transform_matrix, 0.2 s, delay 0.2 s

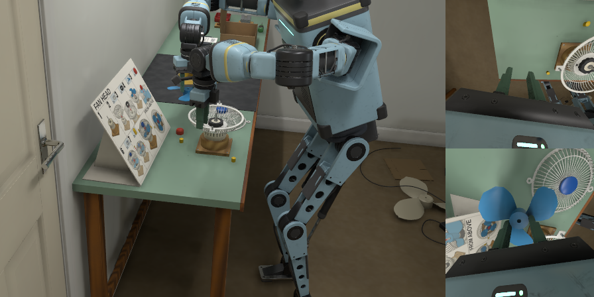R 456 -115 162, 1 0 -100, -99 -14 -1, 37. L 464 259 207, 0 1 -100, -49 -87 -1, 31. Base. Camera 733 1821 991, -19 -86 -48, -98 18 6
right matrix: 0.143 -0.990 0.006 0.456 -0.990 -0.143 -0.005 -0.115 0.006 -0.006 -1.000 0.162; gripper: 0.037
left matrix: 0.873 -0.488 0.003 0.464 -0.488 -0.873 0.007 0.259 -0.001 -0.008 -1.000 0.207; gripper: 0.031
base: 0.000 0.000 0.000

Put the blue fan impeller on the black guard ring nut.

right matrix: -0.406 -0.914 0.002 0.417 -0.914 0.406 0.002 -0.022 -0.003 -0.001 -1.000 0.188; gripper: 0.000
left matrix: 0.873 -0.488 0.004 0.464 -0.488 -0.873 0.006 0.259 0.000 -0.007 -1.000 0.207
